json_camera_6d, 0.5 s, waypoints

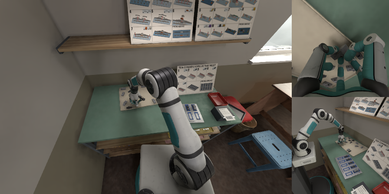R -97 51 934, 0 64 77, -100 -1 1, 19, tips 0 -19 147, 25 -8 108, 10 13 147, -8 14 146, -25 -9 108. Base. Camera 794, 0 -64 -77
{"arm": {"position": [-0.097, 0.051, 0.934], "rotation": [-0.012, 0.766, -0.643, -1.000, -0.012, 0.005], "gripper": 0.019, "thumb": [0.000, -0.019, 0.147], "index": [0.025, -0.008, 0.108], "middle": [0.010, 0.013, 0.147], "ring": [-0.008, 0.014, 0.146], "little": [-0.025, -0.009, 0.108]}, "base": [0.000, 0.000, 0.000]}

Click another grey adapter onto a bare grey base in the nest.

{"arm": {"position": [-0.018, 0.041, 0.913], "rotation": [-0.517, 0.655, -0.551, -0.856, -0.397, 0.330], "gripper": 0.003, "thumb": [0.000, -0.009, 0.142], "index": [0.025, -0.008, 0.108], "middle": [0.008, 0.008, 0.144], "ring": [-0.005, 0.006, 0.142], "little": [-0.026, -0.008, 0.109]}, "base": [0.000, 0.000, 0.000]}
